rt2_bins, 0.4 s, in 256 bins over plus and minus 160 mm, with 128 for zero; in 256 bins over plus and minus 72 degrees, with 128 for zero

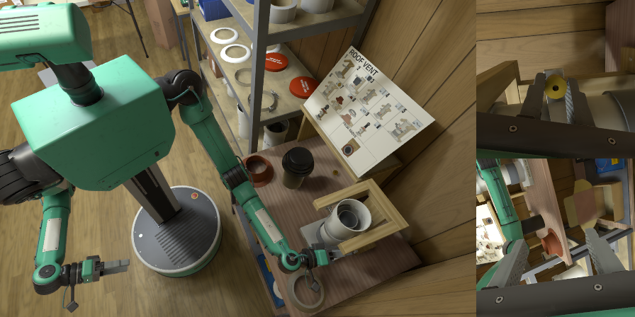R 287 -220 922, 38 81 -44, -22 -38 -90, 68. L 757 392 913, 52 85 -6, -25 9 -96, 24. Base. Camera 665 -17 1813, -43 35 -83, 65 76 -1

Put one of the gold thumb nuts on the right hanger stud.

0 128 128 128 128 128 128 97 128 129 128 128 128 128 167 128 128 128
